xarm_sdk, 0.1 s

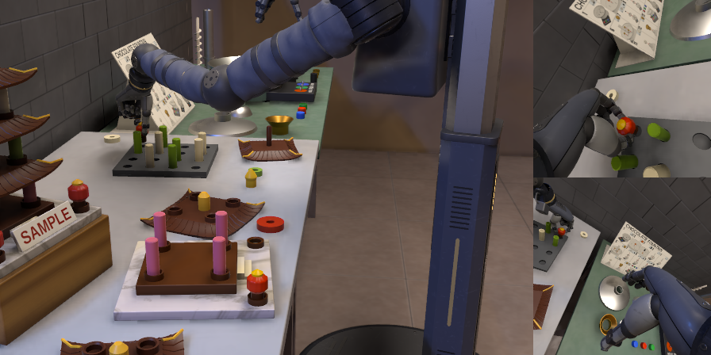R 438 -319 316, 0 0 -100, 100 5 0, 96, tips 15 -12 123, 21 106 124, 4 106 125, -13 107 122, -28 104 102. L 699 -16 64, 0 0 -100, -80 60 0, 14, tips 15 -27 124, 15 -67 125, 7 -43 68, -10 -40 61, -21 -40 55. Base. Camera -232 1452 540, 35 -87 -34, -93 -37 0
right.set_servo_cartesian([437.8, -319.4, 316.1, 179.9, -0.1, 92.9])
right.set_gripper_position(850)
right.move_thumb(15.0, -12.0, 123.1)
right.move_index(21.1, 105.6, 124.2)
right.move_middle(4.0, 106.3, 125.3)
right.move_ring(-12.5, 106.7, 121.6)
right.move_little(-28.1, 104.4, 102.2)
left.set_servo_cartesian([699.5, -16.2, 64.2, -179.8, 0.0, -127.0])
left.set_gripper_position(121)
left.move_thumb(15.3, -26.8, 124.2)
left.move_index(15.4, -67.4, 125.2)
left.move_middle(6.5, -43.4, 68.3)
left.move_ring(-9.7, -39.9, 60.6)
left.move_little(-21.0, -39.5, 54.8)
base.move(0.0, 0.0, 0.0)

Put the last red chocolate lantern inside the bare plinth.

right.set_servo_cartesian([437.7, -319.1, 316.3, 179.9, -0.1, 92.9])
left.set_servo_cartesian([694.6, -9.8, 99.3, -179.9, 0.0, -127.0])
left.set_gripper_position(1)
left.move_thumb(15.3, -33.8, 123.2)
left.move_index(16.2, -60.6, 123.7)
left.move_middle(6.5, -43.5, 65.7)
left.move_ring(-9.8, -40.4, 58.4)
left.move_little(-20.8, -39.7, 53.5)
base.move(-0.2, 0.0, 0.0)
